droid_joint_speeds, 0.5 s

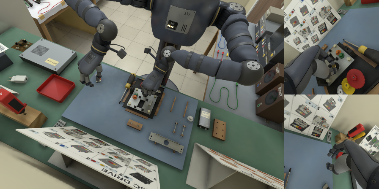R joints 110 59 -109 120 61 -84 93, 520 -284 164, 0 0 -100, 87 -50 -1, 20, tips 15 30 124, 24 64 125, 6 65 125, -10 40 66, -21 39 60. L joints 87 15 -104 119 37 -78 93, 437 -61 61, 8 -2 -100, -92 37 -8, 4, tips 15 -32 124, 16 -56 126, 7 -45 63, -10 -43 56, -22 -42 51. Torso joints 655. Camera 869 -32 708, -54 -6 -84, -26 96 10

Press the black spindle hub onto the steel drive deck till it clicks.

[0.00, 0.00, 0.00, 0.00, 0.00, 0.00, 0.00, 0.79, 0.000, 0.000, 0.000, 0.000, 0.000, 0.000, 0.000, 0.000, 0.000, 0.000, 0.000, 0.000, 0.000, 0.000, 0.000, 0.00, -0.01, -0.03, -0.01, -0.02, 0.02, 0.02, 1.00, 0.004, -0.011, -0.004, 0.002, 0.006, -0.004, 0.000, 0.000, 0.000, 0.000, 0.000, 0.000, 0.000, 0.000, 0.000, 0.000]
